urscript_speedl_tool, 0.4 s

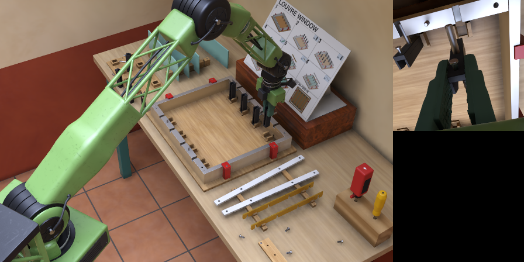R 252 1376 1537, 0 100 0, 51 0 -86, 15. Base. Camera 1493, 0 69 73, 100 1 0

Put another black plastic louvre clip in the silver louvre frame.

speedl(in_tool([0.007, 0.012, 0.064, 0.00, 0.00, 0.05]), a=5)
rq_move(254)
set_base([0.000, 0.000, 0.000])
